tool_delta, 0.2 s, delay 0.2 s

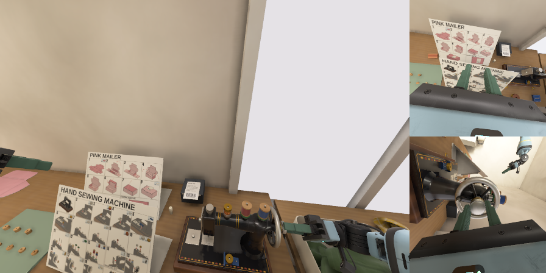R 265 470 266, -99 0 13, -5 -92 -39, 33. L -407 211 267, 17 73 66, 97 0 -25, 30. Base. Camera 1465, 0 45 89, 100 0 0

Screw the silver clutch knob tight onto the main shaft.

R500499499500500554515 L500500500 B500500500
